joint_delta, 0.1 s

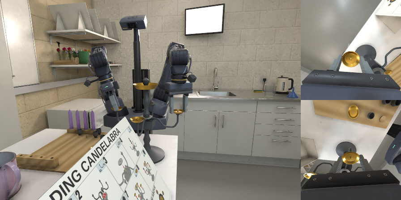R joints -32 45 -13 61 8 80 96, 530 30 1135, -8 29 -95, -96 -26 0, 53. L joints -3 31 -11 66 -15 82 26, 544 317 1130, 0 0 -100, 51 -86 0, 54. Torso joints 573. Base. Camera 1299 324 1330, -97 -16 -20, -17 99 -1

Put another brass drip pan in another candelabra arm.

R500501500498500501501515 L500499500502500500500514 B500500500
